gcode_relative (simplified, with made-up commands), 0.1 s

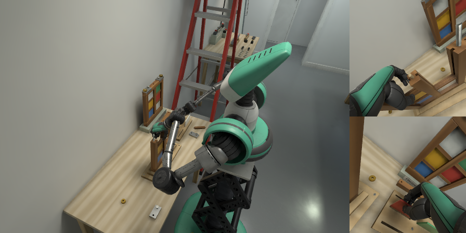R 446 -251 97, 1 0 -100, 100 1 1, 0, tips 15 39 124, 24 53 125, 5 54 125, -10 42 56, -22 42 51. L 404 47 250, 0 0 -100, -100 -1 0, 30, tips 15 -25 124, 24 -69 125, 7 -69 125, -10 -40 66, -21 -39 60. Base. Camera -33 886 1158, 30 -72 -62, -90 -43 5

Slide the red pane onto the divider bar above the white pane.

T1 G91 G1 X-0.2 Y9.1 Z19.9 A0.0 B-0.1 C-0.2 S0.0
T1 M100 (index) -0.2 -1.0 -0.7
T2 G91 G1 X8.9 Y3.1 Z9.8 A-1.0 B-0.3 C0.0 S37.5
T2 M100 (thumb) -0.1 4.5 0.0
T2 M100 (index) 0.0 -4.5 0.0
T2 M100 (middle) -0.5 -4.5 0.0
